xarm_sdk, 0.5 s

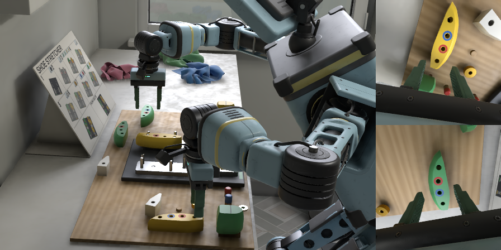R 571 -311 61, 0 0 -100, 100 7 0, 58. L 389 323 70, 0 0 -100, 16 -99 0, 49. Base. Camera 379 1466 757, 3 -92 -39, -100 -5 3
right.set_servo_cartesian([570.7, -311.3, 60.9, -179.9, -0.1, 94.0])
right.set_gripper_position(451)
left.set_servo_cartesian([388.7, 322.5, 69.6, 180.0, -0.1, 9.3])
left.set_gripper_position(376)
base.move(0.0, 0.0, 0.0)

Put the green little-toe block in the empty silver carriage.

right.set_servo_cartesian([570.7, -311.3, 30.0, -179.9, -0.1, 93.9])
left.set_servo_cartesian([388.9, 322.5, 69.6, 180.0, -0.1, 9.3])
